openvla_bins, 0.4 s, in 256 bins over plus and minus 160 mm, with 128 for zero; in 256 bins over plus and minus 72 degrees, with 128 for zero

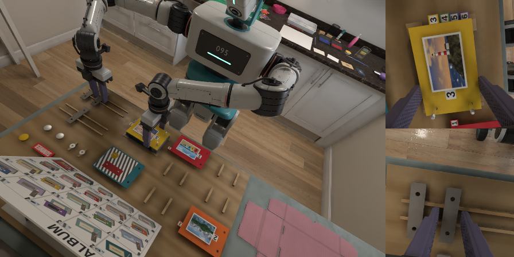R -406 -138 818, -22 57 79, 86 50 -12, 36. L -153 26 749, -23 58 78, 46 -64 61, 95. Camera 684, 23 -58 -78

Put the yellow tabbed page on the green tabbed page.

128 128 128 128 128 128 0 128 128 128 128 128 128 209
